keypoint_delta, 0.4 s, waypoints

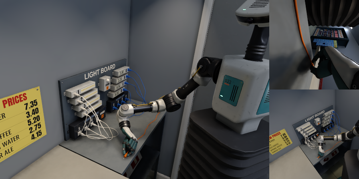R -2 687 757, -31 64 -70, 90 -5 -44, 0, tips 14 37 122, 19 59 124, 6 43 70, -10 40 62, -21 39 56. Base. Camera 701, 2 38 93, 100 -6 0

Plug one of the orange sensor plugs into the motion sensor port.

R501498502500501501499501501t504519492i501480491m500500496r500500496l500501497 B500500500
